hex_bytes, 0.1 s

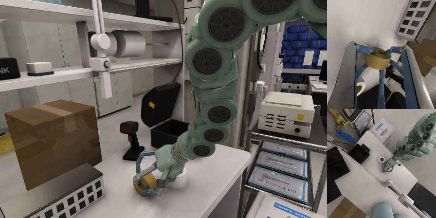R -76 424 549, -57 72 39, -14 -56 82, 48, tips 0 -36 192, 21 -7 189, 18 25 191, -14 20 190, -35 -11 192. Camera 1331, -1 31 95, 100 3 0

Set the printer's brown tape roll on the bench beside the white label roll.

800800800800800800CF680075F82687480082186E89B8397D387A82D7207D3846
